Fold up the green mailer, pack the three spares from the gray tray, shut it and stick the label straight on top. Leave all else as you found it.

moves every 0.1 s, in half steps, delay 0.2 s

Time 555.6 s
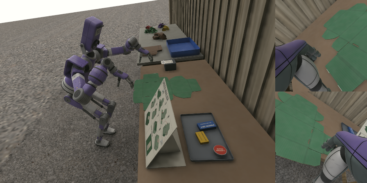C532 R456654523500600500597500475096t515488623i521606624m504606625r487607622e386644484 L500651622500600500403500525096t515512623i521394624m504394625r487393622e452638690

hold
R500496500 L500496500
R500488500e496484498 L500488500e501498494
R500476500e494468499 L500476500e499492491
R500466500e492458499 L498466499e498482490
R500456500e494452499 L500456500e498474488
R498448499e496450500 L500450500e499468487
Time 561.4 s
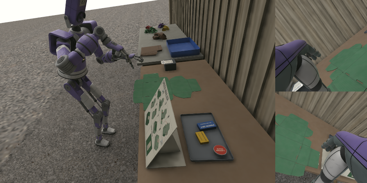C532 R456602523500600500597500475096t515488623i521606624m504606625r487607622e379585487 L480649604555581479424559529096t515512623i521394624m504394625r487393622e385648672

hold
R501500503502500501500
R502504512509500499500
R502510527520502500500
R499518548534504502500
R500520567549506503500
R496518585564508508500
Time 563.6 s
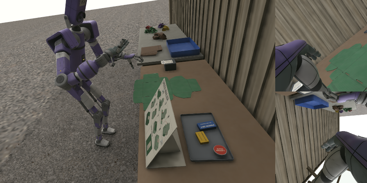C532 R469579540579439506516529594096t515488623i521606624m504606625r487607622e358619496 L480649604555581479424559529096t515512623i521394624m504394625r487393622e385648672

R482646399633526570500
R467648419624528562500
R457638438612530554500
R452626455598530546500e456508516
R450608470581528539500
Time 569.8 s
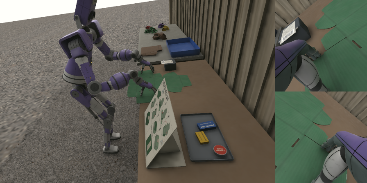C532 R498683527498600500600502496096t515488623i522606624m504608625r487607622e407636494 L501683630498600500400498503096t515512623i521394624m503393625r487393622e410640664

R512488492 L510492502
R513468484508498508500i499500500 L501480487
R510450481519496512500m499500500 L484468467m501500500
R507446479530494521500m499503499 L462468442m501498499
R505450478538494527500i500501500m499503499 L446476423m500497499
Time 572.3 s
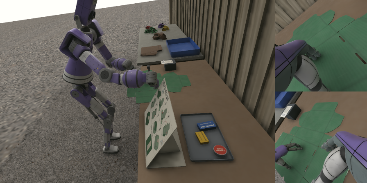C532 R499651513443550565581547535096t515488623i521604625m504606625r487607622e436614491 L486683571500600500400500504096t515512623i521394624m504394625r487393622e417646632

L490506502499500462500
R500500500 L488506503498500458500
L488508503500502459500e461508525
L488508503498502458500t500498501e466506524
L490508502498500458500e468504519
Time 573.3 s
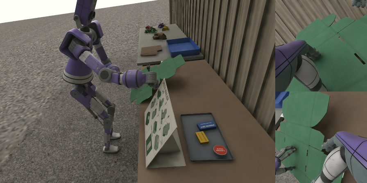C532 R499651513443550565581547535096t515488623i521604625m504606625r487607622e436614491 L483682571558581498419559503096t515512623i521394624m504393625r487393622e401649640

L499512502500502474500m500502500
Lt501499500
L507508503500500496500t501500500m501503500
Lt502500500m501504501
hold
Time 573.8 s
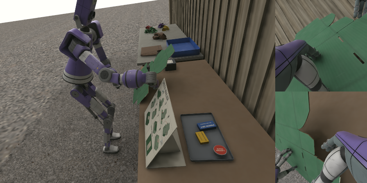C532 R499651513443550565581547535096t515488623i521604625m504606625r487607622e436614491 L482682570577564497436577503096t514511623i521394624m504391625r487393622e400650640

Lm501505501
hold
Lt502500500
R503502499 Lm500505501
Lm500506501
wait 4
Lt503499500
Lt503498501m500506502
hold
Lt503497501
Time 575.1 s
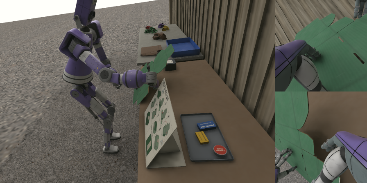C532 R499651513443550565581547535096t515488623i521604625m504606625r487607622e436614491 L482682571578563496437578503096t515512623i521394624m504393625r487393622e400650640

Lt503496501m500506501
R505502513500500504500
R513502547501498513500
R508494567501498518500 Lt503496501
R485476550501498513500
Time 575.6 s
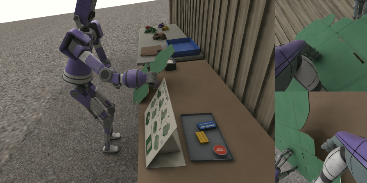C532 R500651515442549565580548535096t515488623i521604625m504606625r487607622e437614491 L482682571578563497437578503096t515512623i521394624m504394626r487393622e400650640

R461458525
R450450520 Lt503496501
R455454533e454518470 Lm500505501
R465464550i501501500e466510477
R475474563 Lm500505501
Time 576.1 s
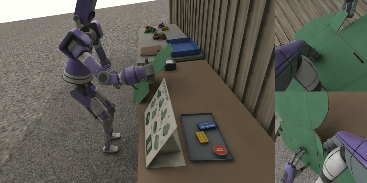C532 R492642526438545564576554536096t515488623i521605624m504606625r487607622e432619491 L482682571578563497437578503096t515511623i521394624m504394625r487393622e400650640

R489486571
R500496572
R508504562
R510506539
R504504506
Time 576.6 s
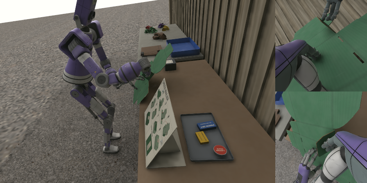C532 R488638542438544565576554536096t515488623i521606624m504606625r487607622e428623491 L482682571578563497437578503096t515511623i521394624m504394625r487393622e400650640

R499500467i501500500
R496500427
R503504412497504501500
R514510426490514498500 Lt503498500
R524514458482524492500i499500500 Lm500504500
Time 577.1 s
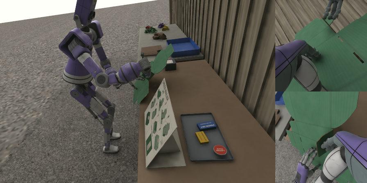C532 R488638536438544565576554536096t515488623i522606624m504606625r487607622e428622491 L481682571577563496437578503096t515511623i521394624m504394625r487393622e400650640

R529518484477532488500
R530518500473536486500 Lt504497501
R533520505471538487500 Lm499504501
R534522512472536488500
R538534523478530491500
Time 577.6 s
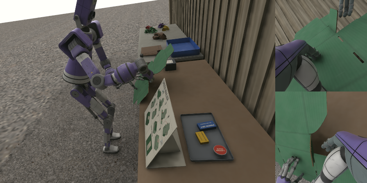C532 R494642529456559568585552510096t515488623i521606624m504606625r487607622e423621485 L482682571577563497437578503096t515511622i521394624m504394625r487393622e400650640

R537540540486520492500 Lt504496501
R527538559
R515532572 Lm500504502
R501522574500502500500
R494514565
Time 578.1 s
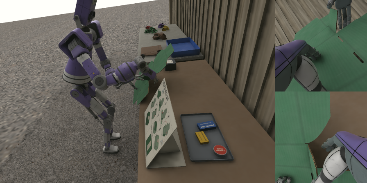C532 R503650537476572565588545483096t515488623i521606624m504606625r487607622e423625489 L481682571578563497437578503096t515511623i521394624m504394625r487393622e400650640

R496506535 Lm500504501
hold
hold
hold
Lm500503500
hold
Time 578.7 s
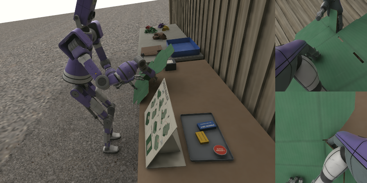C532 R503653549477572565588545482096t515488623i521606624m504606625r487607622e425628495 L481682571577563497437578503096t515511623i521394624m504394626r487393622e400650640

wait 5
Lm499503501
hold
Lt503497501
hold
R499504502500500496500 L513504501499498506500
R498512506499500482500 L517504501500496520500
R497520507498500473500 L520504500501496529500
R502526505499498471500 L520504500501498533500m500502500
R507530505500498470500 L522506500500498537500
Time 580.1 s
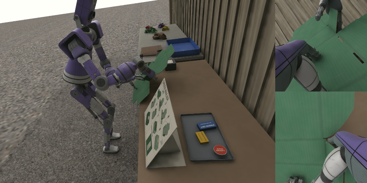C532 R502655550483574565591538481096t515488623i521607624m504606625r487607622e422629495 L482682570572570498430572503096t515512622i521394624m504395625r487393622e399650640

R507532505500500470500i501496502 L521508502500500537500
R504534506500500470500i502494502 L519510502501500538500e525498493
R504536506500498470500i502492503 L517512501501500539500t503497500m501500502e532496492
R501538507500498470500i503492503 L517512501501500539500
R499542508500498470500 L516514503501500539500m502499502
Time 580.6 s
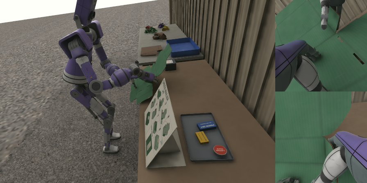C532 R505663549503577564597513481096t515488623i520609623m504606625r487607622e412635494 L484682570548588499412548503096t516511623i521394624m503396624r487393622e401650638

R494542508498498469500i503495502 L514514502501500539500t503497501
R492544508498498469500 L514516502501500539500t502497501m502498502
R492544508500498470500 L513516501501502539500m502498501
R492544508500498470500i503497501 L511518500501502539500
R491538507498500473500 L508516501501502533500m503496500
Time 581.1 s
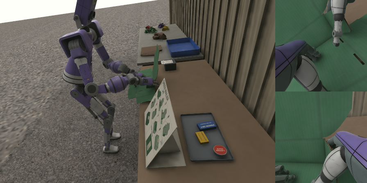C532 R505673549522574563597487481096t515488623i520605625m504606625r487607622e401639497 L486683570518598499402518503096t517511622i521394624m503396626r487393622e408648634

R492522508i504497501 L504514502500500520500
R495514507i504499501 L499512502501500509500
R497520507 Lt499500501m503497501
R498528506i502499500 L500514500t498501500m502497501
R497536507
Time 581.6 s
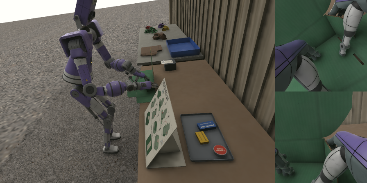C532 R504680549533570563594473480096t516488623i523605625m504606625r487607622e397641498 L487683570502600500400502503096t518508623i521394624m504394625r487393622e414647630

R497540507t494501500i500498501 Lt498502499
Rt489501500i499498501 Lt498502499
Rt488501500 Lt498500499m503497500
Rt481501500i499494502 Lt498498500
Rt482501500
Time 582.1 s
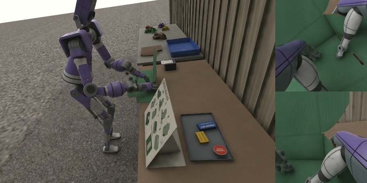C532 R505682549532570564595475481096t529487623i522609623m504606625r487607622e399640497 L487683570503600500400503502096t516510623i521394624m504394626r487393622e414647630

R495524507t479501500i499494502
Rt477501499 Lm502498500
Rt475501499i500495502
Rt473501499
Rt472502498i501494502 Lt500499500m501500501
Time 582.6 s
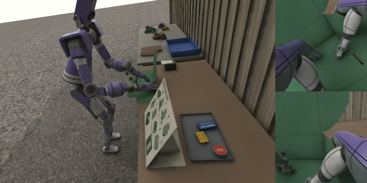C532 R505682550531569565595475480096t529487623i520607624m504606625r487607622e399640497 L486683570502600500400502502096t515509623i521394624m505392625r487393622e414647630

Rt470502498
Rt469503497
Ri502494502 Lm501500501
Rt469503497 Lm501501501
R494526504492496494500
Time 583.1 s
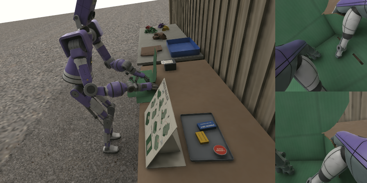C532 R505682550532569565595476479096t526487623i520606624m504606625r487607622e398641498 L486683570502600500400502503096t515509623i521394624m505392625r487393622e414647630

Rt470503497
Ri503495501 L501506503t500492503i500503501m500505501r500503500
Rt471503497 L498486510t500493502i500505501m500506500r500505500
L496466524498504506500r500505500e511496531
Rt471503498i502494502 L497464558494508504500i500506500m499505500r500505500e509492571
Rt472503498 L500476587490512502500m499506500r500505500e496490601
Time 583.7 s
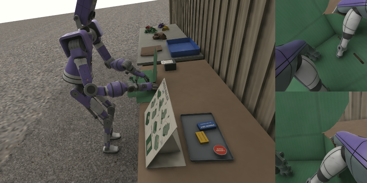C532 R505682550531569565595477479096t526486623i521603624m504606625r487607622e398641498 L486683571501600500400501503093t515505624i521397625m505395625r488396622e414647630

Ri502493502 L502484603488516503500t500492501i500505501m500503501
R492526503t471504498i502492502 L501484605488516503500t500479501i500510502m500506501
Ri502491503 L502484603488516503500t500502500i501500500m500502500
Rt470504498i502490503 L501486605486516503500i500497499
Rt467505497 L501486605486516503500
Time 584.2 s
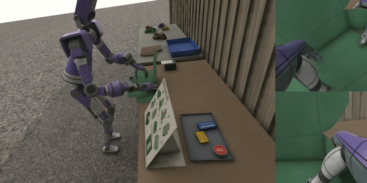C532 R505682550531569565595477479096t526486623i521602625m504606625r487607622e398641498 L485675594498600491401500515068t515490626i521409627m504404626r488403622e413644654

Rt469505498 L504486604488516503500t500501499i500501500m500503500r500503500
L516492596485518504500i500505500m500504500r500505500
Rt468505497 L532496592482520506500
Rt467506497i501493501 L551502589478522506500t500497500i500501500
L562504583475522507500t500489501i500505501m500504500r500503500
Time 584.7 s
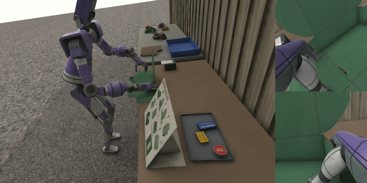C532 R505682550532569565595476478096t526486622i521600626m504606625r487607622e398641498 L487672620493598479405500531077t515499625i521408626m504407625r488406622e407631679

Rt468506497 L572508576475522507500t500499500i500501500m500501500
Ri501494502 L575508558481520505500t500492500i500506500m500503500
Ri501493502 L587512526485516504500t500503499i500499499m500501500
Ri501494501 L588516492490512504500t500497500i500501500m500502500
Rt470506498 L558516455491512505500t500504500i500498500m500499500
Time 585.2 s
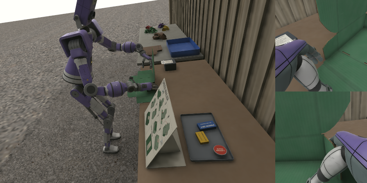C532 R505682550532569565595477479096t525486623i521599626m504606625r487607622e398641498 L504673638483591463412503548065t515492625i521413626m504411625r488410622e418623683

Ri501496501 L518514438494512504500t500503500i500499500m500499500
Rt471506498i501497501 L474510450497506497500
Ri501496501 L447504471498496488500
Rt470506498i501496501 L431502479499488482500
L429500472498486480500
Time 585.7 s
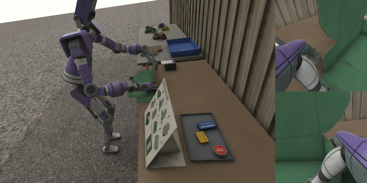C532 R505682550531569565595477479096t525486623i521598626m504606625r487607622e398641498 L510675628479589459417506555070t515495625i521411626m504410625r488410622e431625671

L434502457498486480500
Rt469506497 L446502444499486482500
L461502429499484482500
Ri501496501 L477502421499482482500
Rt470506498 L498504419496474483500
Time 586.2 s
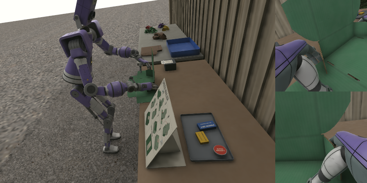C532 R505682550531569565595477480096t525487623i521598626m504606625r487607622e399641498 L496675620498590457413520545070t515496625i521411625m504410625r488410622e408630680

L513504423496466485500
Rt471506498i502497501 L529506427494460484500
Rt469506498 L538508442493460486500
Rt468506497 L528508466495474491500
Ri501495501 L512506488499490497500
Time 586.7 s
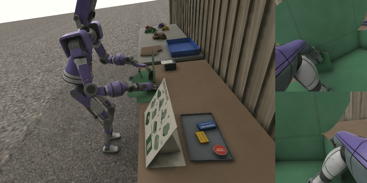C532 R505682550531569565595477480096t525487623i521600626m504606625r487607622e399641498 L497676598526586457408536517069t515496625i521411626m504411625r488410622e397645660

Rt467507497
Rt466507497i501495501
Rt468507497 Lm500498500
Le512492527
Rt467507496i502495501 Lm500497500e524484551
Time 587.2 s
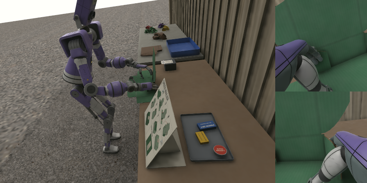C532 R505682550531569565595477479096t524487623i520600626m504606625r487607622e399641498 L499676596531585458408538509069t515496625i521411626m504412625r488410622e394649648

Le532478564
Rt468507497i502494502 Le533476560
Rt470506497 Le537472557
Rt471506498i502493502 Le536470552
Rt471507498 L498486499503500503500e540468550
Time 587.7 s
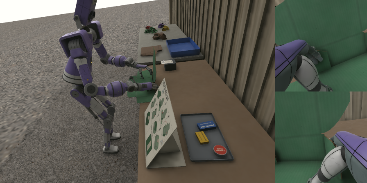C532 R505682550530569565595478479096t524487623i521601626m504606625r487607622e399641498 L499676596531585458408538509070t515496625i521411626m504411625r488410622e399645659

Rt470507498 L487446501513502510500m499497500
Rt467508497 L471418496521506511500
Ri501494501 L458422482524508506500m500499500
Rt466508497 L446450464522510494500
Rt468508497 L434480441520512478500m500502500e472524475
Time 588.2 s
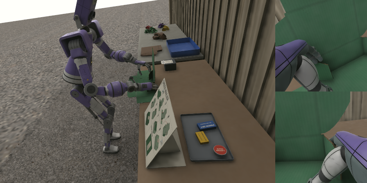C532 R505682550531569565595477479096t524486623i521599626m504606625r487607622e399641498 L496667596527590465407533513071t515496625i521411626m504409625r488410622e408637671

Ri501496501 L423504426516512468500m500502500e441536460
Ri501495501 L421514421514512462500
Rt469507497 L420516422509514463500
Rt470507497 L417524430503514467500
Ri502496501 L417528441497516472500e406510471
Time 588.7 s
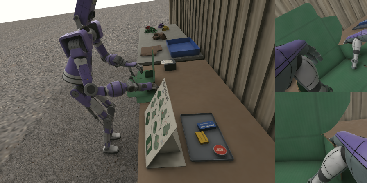C532 R505682550531569566595477479096t524487623i521597626m504606625r487607622e399641498 L477662580545586477419550529070t515496625i521411626m504411625r488410622e399643664

Rt470507498 L412532445491518476500e406502475
Rt471507498 L422542454490516478500e408498472
Rt471507498 L440560463494512484500e424498465
Rt469507497i501494501 L471572477496508490500e458500465
L511570489497504497500e505508474
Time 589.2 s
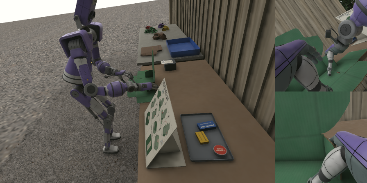C532 R505682550531569565595477480096t524487623i521597626m504606625r487607622e399641498 L458668566559574467435568535070t515496625i521411626m504411625r488410622e375646655

Rt467507497i501496501 L538546497e526510481
L546490500500498500500e511508479
Rt468507497i501496501 L539450501502496501500e497504481
Rt471507498i500494501 L539432501501494503500e518506494
Rt470507498 L549432502504492506500t498495500
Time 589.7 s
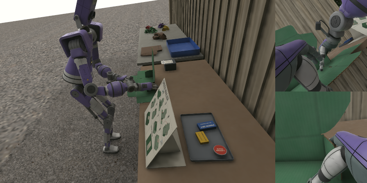C532 R505682550531569565595477479096t524487623i521597626m504606625r487607622e399641498 L461678562561571464439571536073t516498624i521411626m504411625r488410622e372647648

Rt470506497i501495501 L562442498508492512500t496491501
Ri501496501 L569458497510494517500t496490501
Rt469506497 L574472495511494520500t496490501
Rt471506498 L580484497511494520500t496489500
L582502496511494520500e597492483
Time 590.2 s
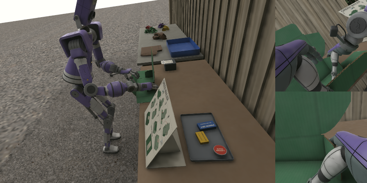C532 R505682550531569565595477480096t524487623i520596626m504606625r487607622e399641498 L473665562555578471430563535075t517500624i521411626m504411625r488410622e386649648

Ri501495501 L571510498508496517500t497490500
Rt469506497 L544508499505498509500
Rt468507497 L507502509503500499500
Ri501496501 L470494531498502490500t497490500
Rt469507497 L445494553494504484500t497491500
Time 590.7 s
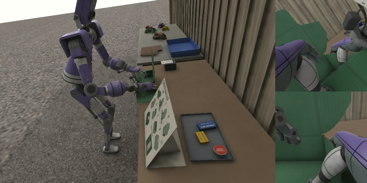C532 R505682550530570565595477480096t524487623i520596626m504606625r487607622e399640498 L487665562545586478421550536072t515498624i521411626m504411625r488410622e406648644

Rt469506497i501495501 L440502570493506482500t497495500
Ri501496501 L448510576494506484500t498498500
Rt467506496 L462518584494504489500t499501500e427470575
Ri502496501 L475522585495502491500t499503500e435468566
Ri502496501 L482522588497502492500t500504500
